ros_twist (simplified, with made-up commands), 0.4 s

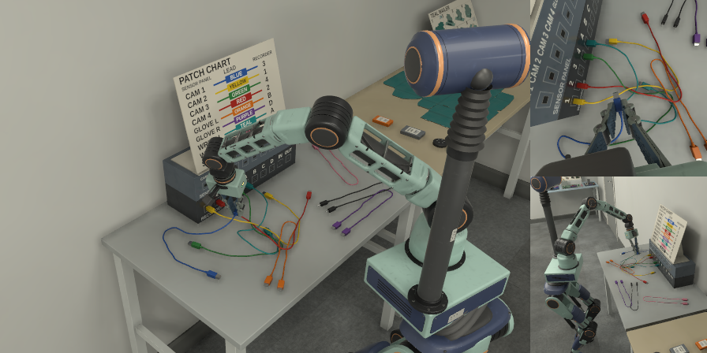R 529 297 105, 24 -30 -92, -78 -63 0, 14. Base. Camera -663 936 1149, 70 -44 -57, -53 -85 0

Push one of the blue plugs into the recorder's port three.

twist: {linear: {x: 0.071, y: -0.093, z: 0.008}, angular: {x: -0.02, y: -0.02, z: 1.24}}
gripper: {position: 0.000}
cmd_vel: {linear: {x: 0.000, y: 0.000}, angular: {z: 0.000}}
